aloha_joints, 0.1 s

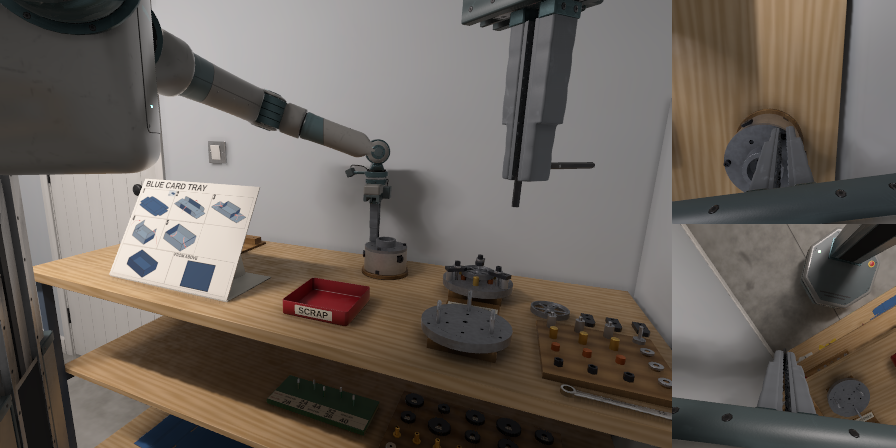R joints 115 71 -105 132 -78 91 -123, 425 -359 370, 0 0 -100, -6 100 0, 4. L joints 76 46 -96 67 87 -71 -16, 693 434 97, 0 0 -100, 62 79 0, 9. Torso joints 896. Base. Camera 167 -599 390, 35 91 -21, 93 -36 1
[1.321, 0.799, -1.677, 1.164, 1.522, -1.236, -0.281, 0.07, 2.010, 1.238, -1.829, 2.308, -1.361, 1.596, -2.152, 0.03, 0.896, 0.000, 0.000, 0.000]

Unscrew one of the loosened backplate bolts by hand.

[1.319, 0.799, -1.673, 1.164, 1.519, -1.237, 0.346, 0.00, 2.010, 1.237, -1.829, 2.307, -1.361, 1.596, -2.152, 0.00, 0.896, 0.000, 0.000, 0.000]
